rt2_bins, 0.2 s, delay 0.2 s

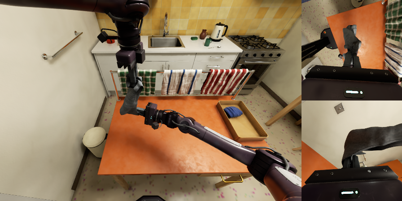R 535 91 1121, 31 95 0, 30 -10 95, 4. L 518 64 1333, 0 0 -100, 95 -31 0, 6. Base. Head 0 46. Camera 137 -1 1605, 69 0 -72, 0 -100 0

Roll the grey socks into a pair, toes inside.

0 128 128 130 119 99 129 241 128 128 127 128 128 128 255 128 128 128 128 128
